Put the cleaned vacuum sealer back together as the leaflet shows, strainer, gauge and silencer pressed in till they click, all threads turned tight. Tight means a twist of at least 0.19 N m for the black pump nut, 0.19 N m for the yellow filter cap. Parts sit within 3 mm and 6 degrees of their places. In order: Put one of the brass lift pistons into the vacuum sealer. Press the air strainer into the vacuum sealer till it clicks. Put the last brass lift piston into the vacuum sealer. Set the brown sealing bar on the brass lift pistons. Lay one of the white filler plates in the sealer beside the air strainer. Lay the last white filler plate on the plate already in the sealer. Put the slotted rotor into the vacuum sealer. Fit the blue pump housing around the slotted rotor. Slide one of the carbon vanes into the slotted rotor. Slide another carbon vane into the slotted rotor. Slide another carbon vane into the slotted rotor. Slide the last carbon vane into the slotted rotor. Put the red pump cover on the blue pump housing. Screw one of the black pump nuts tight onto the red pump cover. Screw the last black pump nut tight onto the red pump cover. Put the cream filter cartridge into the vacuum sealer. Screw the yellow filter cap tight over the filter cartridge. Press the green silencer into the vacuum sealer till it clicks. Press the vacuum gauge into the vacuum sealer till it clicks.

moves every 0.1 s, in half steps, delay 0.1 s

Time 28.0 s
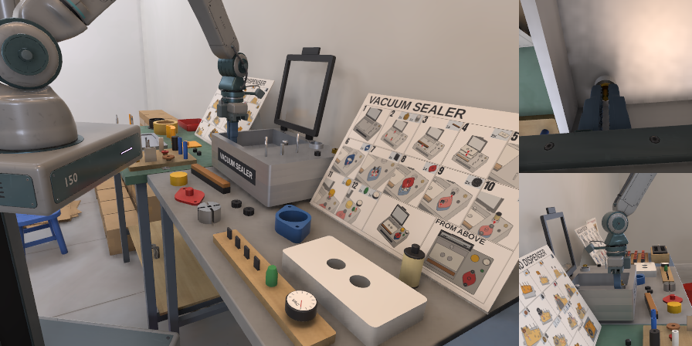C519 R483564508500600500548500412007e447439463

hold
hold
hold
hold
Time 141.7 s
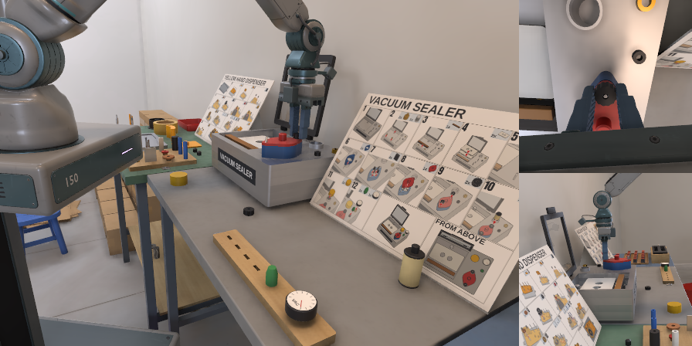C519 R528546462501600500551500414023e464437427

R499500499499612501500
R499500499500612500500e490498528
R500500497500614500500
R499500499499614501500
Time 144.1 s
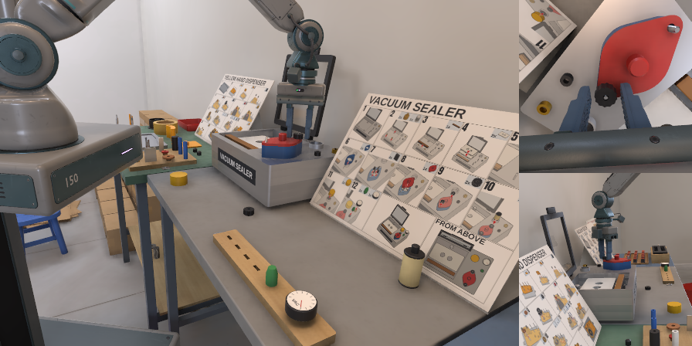C519 R527546462500600500401500514033e457437447

R500498500500388500500
R500500500500388500500
R500500500501388501500
R500500500501388501500
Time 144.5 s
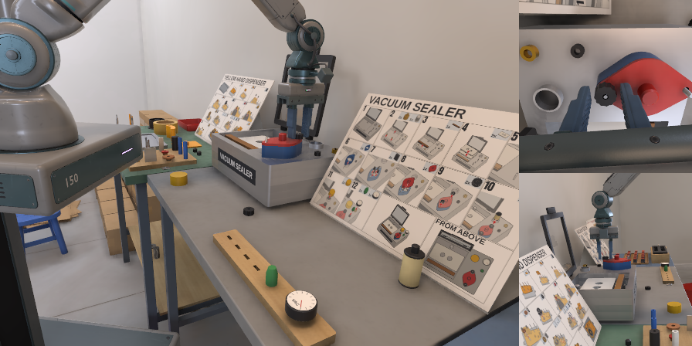C519 R528546462501600500422500437033e459436440

R499500499500388500500
R497500500500386500500
R500500500500386500500e516504458
R500500500501388501500
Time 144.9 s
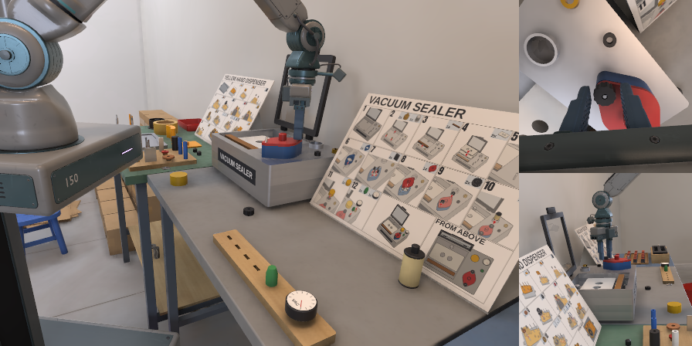C519 R527546462500600500494500400033e462437433

R501500499501388501500
R500500500500388500500
R500500500501388499500
R499500499500388500500
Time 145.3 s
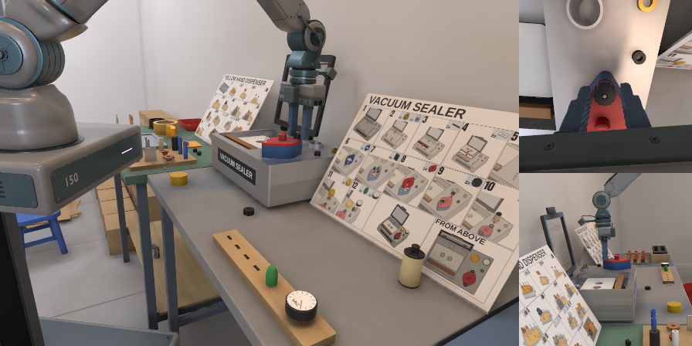C519 R528546462500600500569500428033e465438425

R499500499500388500500
R499500501501388501500
R500500500501388501500
R501500499500386500500
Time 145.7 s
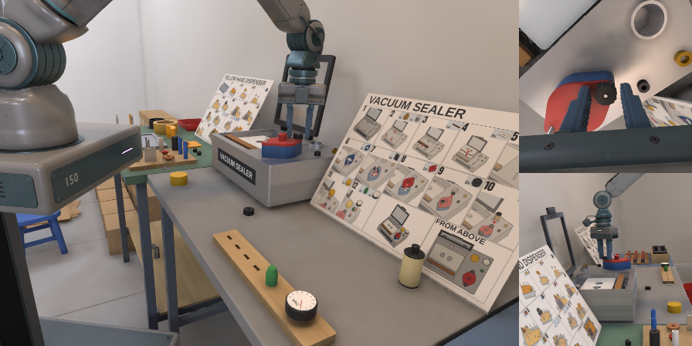C519 R527546462500600500600500501033e468441418

R500500500500386500500
R499500501501390499500
R500500500501398499500
R499500499500408500500
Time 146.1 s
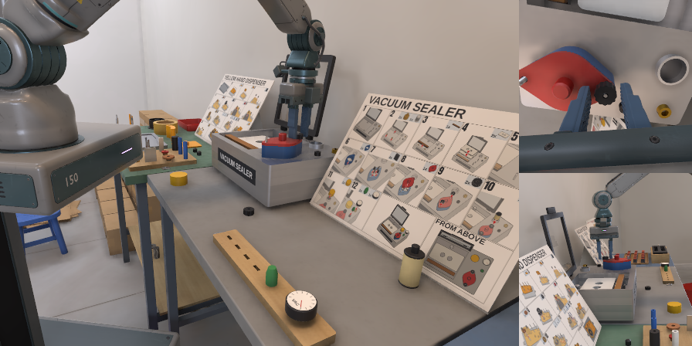C519 R528546462500600499567500574033e471444411

R500500500500432500500
R500500500500456500467
R500500500500478500500
hold
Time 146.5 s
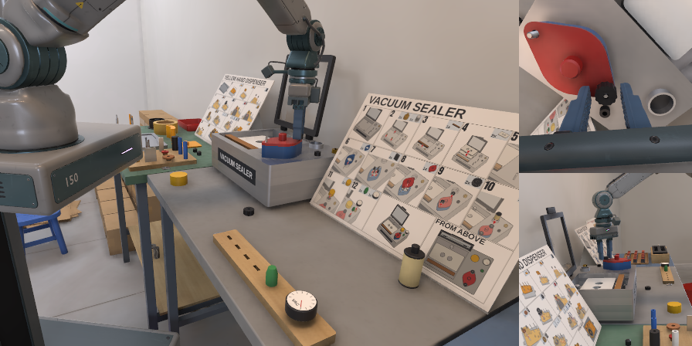C519 R528546462501600499522501598023e472447407

hold
R499500499500506500500
R499500499500528500500
R499500499500556500500
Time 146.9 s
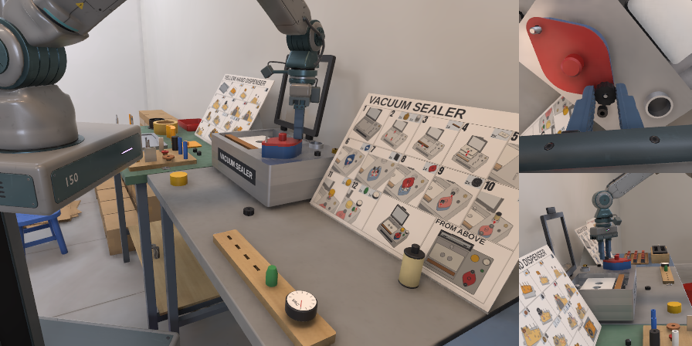C519 R528546462501600499520501598023e472447407

R499500499500584500500
R499500499500604500500e490486522
R499500499500612500500
R499500499500614500500
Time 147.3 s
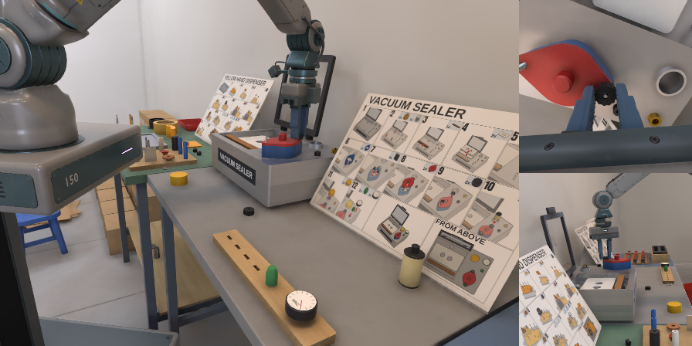C519 R528546462500600499568500573023e471444411

R499500499500614500500
R499500499499614501500
R499500499499612501500
R499500499499612501500
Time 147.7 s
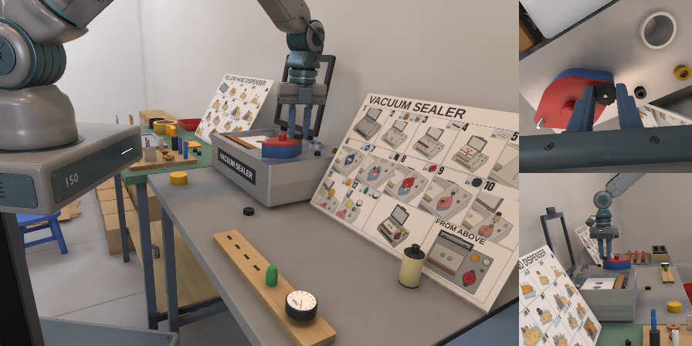C519 R528546462500600500600500499023e468441418

R499500499499614501500
R500500500499614501500
R500500500500612500500
R500500500500612500500
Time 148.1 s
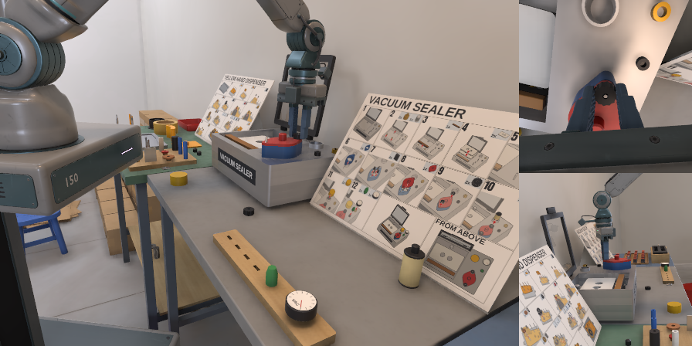C519 R528546462500600500567500426023e465438425

R500500500500614500500
R500500500500614500500
R500500497500612500500
R500500497500612500500
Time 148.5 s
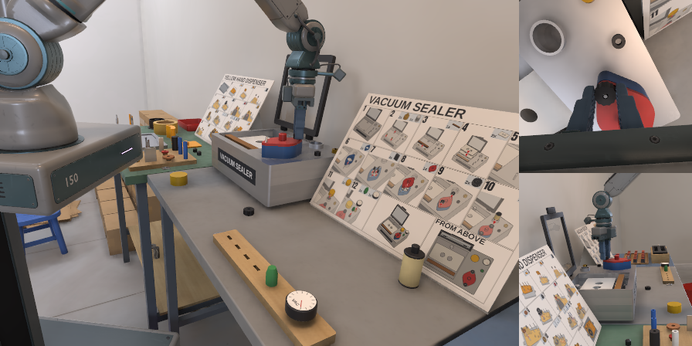C519 R527546462500600501491501400023e462437432

R500500497499612501500
R501500499499612501500
R500500500499614501500
R500500500499614499500
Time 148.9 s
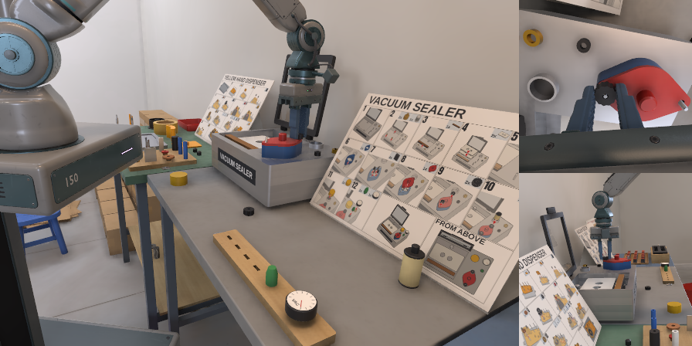C519 R527546462500600501421501438023e459436440

R500500500499612499500
R501500499500610500500e491504529
R500500497500604500500
R500500497500592500500
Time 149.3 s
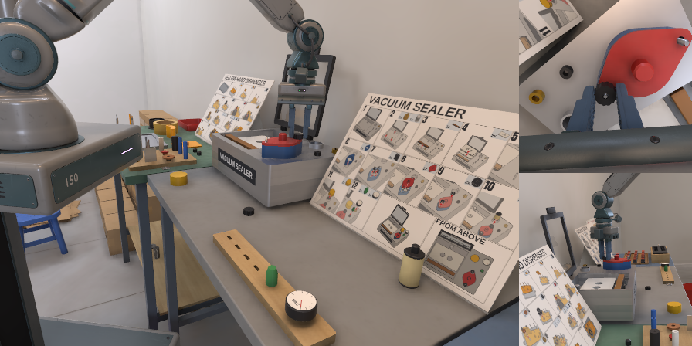C519 R527546462501600500401501516023e457437447

R501500499499568501500
R501500499499544501500
R501500499500522500500
hold
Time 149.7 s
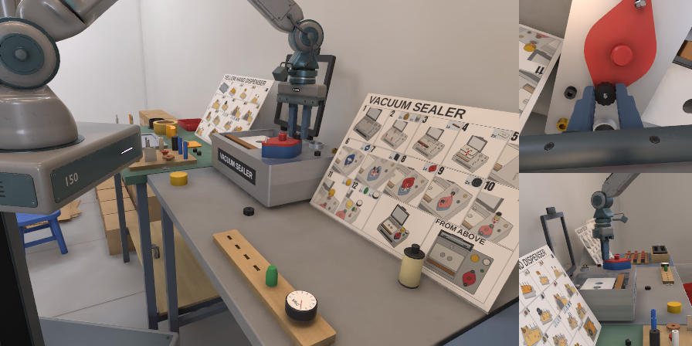C519 R527546462500600500422500563022e455438452

hold
R500500497500500500511
R500500497499494499500
R500500500500472500500
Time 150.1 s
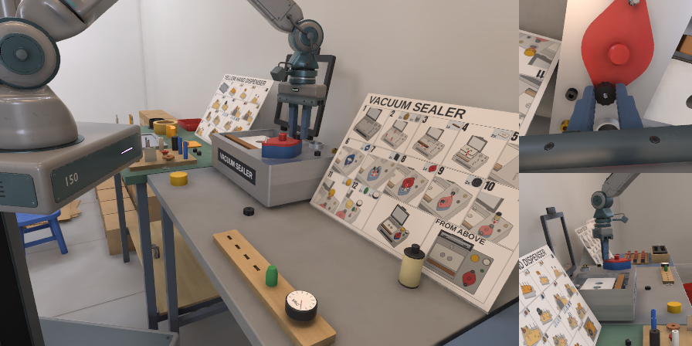C519 R527546462500600500424500566028e455438452

R499500501500446500500
R500500500501418499500
R500500500501400499500
R500500500500392500500
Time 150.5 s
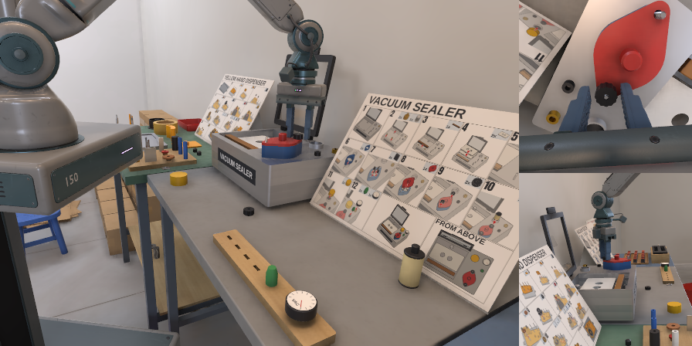C519 R527546462501600500406501534033e456437449

R500500500500390500500
R500500500501390501500
R500498500501390501500
R500500500500390500500
